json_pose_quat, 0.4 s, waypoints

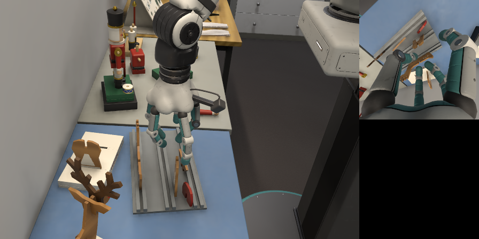R 492 332 160, 1 -1 -100, 98 20 0, 24, tips 0 -18 146, 70 -23 147, 12 17 147, -12 17 147, -70 -23 147. Base. Camera 454 952 637, 3 -82 -57, -100 -8 6
{"arm": {"position": [0.492, 0.332, 0.160], "rotation": [0.006, 0.631, 0.775, -0.003], "gripper": 0.024, "thumb": [0.000, -0.018, 0.146], "index": [0.070, -0.023, 0.147], "middle": [0.012, 0.017, 0.147], "ring": [-0.012, 0.017, 0.147], "little": [-0.070, -0.023, 0.147]}, "base": [0.000, 0.000, 0.000]}

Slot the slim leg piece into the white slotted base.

{"arm": {"position": [0.471, 0.335, 0.133], "rotation": [0.000, 0.665, 0.747, -0.003], "thumb": [0.000, -0.019, 0.146], "middle": [0.012, 0.016, 0.146], "ring": [-0.012, 0.016, 0.146]}}
